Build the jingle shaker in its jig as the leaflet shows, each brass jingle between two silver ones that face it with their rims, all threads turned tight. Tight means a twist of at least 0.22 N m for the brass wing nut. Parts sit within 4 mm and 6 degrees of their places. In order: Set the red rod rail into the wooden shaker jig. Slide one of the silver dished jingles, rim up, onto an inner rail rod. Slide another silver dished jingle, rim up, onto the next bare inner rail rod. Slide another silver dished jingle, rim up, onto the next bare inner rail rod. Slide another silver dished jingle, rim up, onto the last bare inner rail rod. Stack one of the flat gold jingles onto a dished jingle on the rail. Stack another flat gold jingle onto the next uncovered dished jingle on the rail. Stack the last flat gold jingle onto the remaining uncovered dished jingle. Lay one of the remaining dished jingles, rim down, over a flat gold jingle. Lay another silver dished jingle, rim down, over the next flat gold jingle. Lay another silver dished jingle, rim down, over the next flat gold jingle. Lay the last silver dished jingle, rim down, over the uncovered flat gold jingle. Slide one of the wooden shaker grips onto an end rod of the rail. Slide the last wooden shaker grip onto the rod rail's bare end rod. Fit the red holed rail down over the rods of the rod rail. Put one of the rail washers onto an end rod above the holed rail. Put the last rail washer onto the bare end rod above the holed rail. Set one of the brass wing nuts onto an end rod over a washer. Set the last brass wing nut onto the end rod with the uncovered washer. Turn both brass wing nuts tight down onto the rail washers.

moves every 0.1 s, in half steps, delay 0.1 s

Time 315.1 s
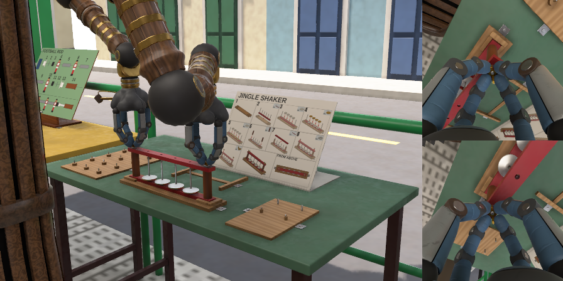C514 R497595583499600500587501550014t500484679i516500679m499517679r483500679e483537480 L436596638500600501443500582013t500517679i517500679m500484679r483499679e375471702

R497498501498594499500t500501499e475512516 L498498499500594500500r501499499
R498500499500594500500e498504508 L498498499500594500500
R498500499500596500500e501502505 L498500499500594500500
R498498499500596500500m500499499e501502505 L499498497500592500500
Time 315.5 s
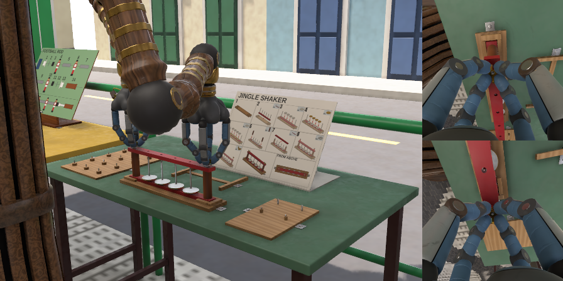C514 R497596583500600500598500479014t500484679i516500679m499517679r483500679e474541482 L435596638500600500513500599013t500517679i517500679m500484679r483500679e391457701

R498498499500594500500e501500503 L498498499500592500500
R498498499500584500500m500498499e508498502 L498498499500592500500e550462478
R498498499500564500500e520492498 L498498499500592500500e519486490
R497498498501546498500e527490497 L498498499500594500500e504498498
